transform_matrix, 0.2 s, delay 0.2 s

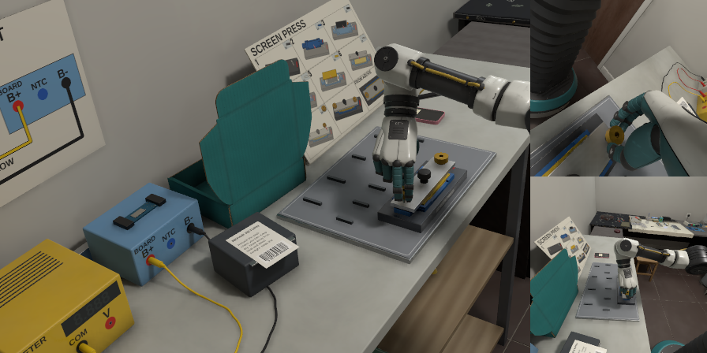R 470 -346 81, 0 1 -100, -18 98 1, 20, tips 14 29 124, 24 64 126, 7 64 126, -10 43 56, -22 42 51. Base. Camera 167 634 771, 45 -72 -53, -88 -46 -12
matrix: -0.984 -0.177 -0.001 0.470 -0.177 0.984 0.005 -0.346 0.000 0.005 -1.000 0.081; gripper: 0.020; thumb: 0.014 0.029 0.124; index: 0.024 0.064 0.126; middle: 0.007 0.064 0.126; ring: -0.010 0.043 0.056; little: -0.022 0.042 0.051
base: 0.000 0.000 0.000

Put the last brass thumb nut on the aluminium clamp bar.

matrix: -0.984 -0.177 0.000 0.471 -0.177 0.984 0.004 -0.347 -0.001 0.004 -1.000 0.078; gripper: 0.005; thumb: 0.016 0.049 0.118; index: 0.022 0.053 0.122; middle: 0.006 0.056 0.122; little: -0.021 0.042 0.051
